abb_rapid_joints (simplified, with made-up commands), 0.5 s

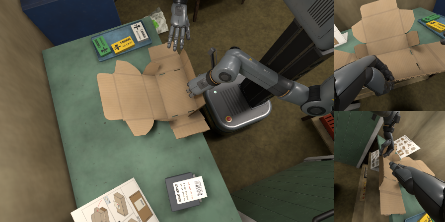R joints -15 47 -4 122 74 -61 -45, 428 -255 891, 7 12 -99, 50 86 14, 28, tips 58 103 74, 33 143 96, 6 153 101, -22 144 97. L joints 4 13 -44 110 2 -78 65, 453 -10 865, -20 -36 -91, -96 -13 26, 3, tips 16 -36 122, 24 -50 123, 6 -61 124, -15 -71 120. Torso joints 743. Base. Camera 698 296 1657, -10 -28 -96, -93 36 -1
T_ROB_R: MoveAbsJ [-14.9,47.1,-4.4,122.3,74.2,-60.8,-45.0], v10, fine, tool0;
T_ROB_R: g_MoveTo 28.1;
T_ROB_R: Set_thumb [57.9,103.2,73.7];
T_ROB_R: Set_index [33.3,142.9,96.5];
T_ROB_R: Set_middle [5.6,152.7,101.3];
T_ROB_R: Set_ring [-21.9,144.0,96.9];
T_ROB_L: MoveAbsJ [4.4,13.0,-43.8,109.9,2.5,-77.8,64.8], v10, fine, tool0;
T_ROB_L: g_MoveTo 2.9;
T_ROB_L: Set_thumb [16.5,-36.4,121.7];
T_ROB_L: Set_index [23.8,-50.3,122.8];
T_ROB_L: Set_middle [5.6,-61.4,123.9];
T_ROB_L: Set_ring [-14.8,-71.5,120.4];
Set_torso [742.7];
Set_base [0.0,0.0,0.0];

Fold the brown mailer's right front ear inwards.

T_ROB_R: MoveAbsJ [-14.9,47.1,-4.4,122.2,74.2,-60.8,-45.0], v10, fine, tool0;
T_ROB_R: Set_thumb [57.6,103.4,73.7];
T_ROB_R: Set_index [33.2,142.9,96.6];
T_ROB_R: Set_middle [5.6,152.2,102.1];
T_ROB_R: Set_ring [-21.9,143.6,97.3];
T_ROB_L: MoveAbsJ [5.5,12.6,-43.0,109.1,4.5,-79.2,64.1], v10, fine, tool0;
T_ROB_L: g_MoveTo 0.0;
T_ROB_L: Set_thumb [20.4,-59.4,112.8];
T_ROB_L: Set_index [22.7,-34.7,116.0];
T_ROB_L: Set_middle [5.6,-50.3,119.8];
T_ROB_L: Set_ring [-14.6,-66.0,120.3];
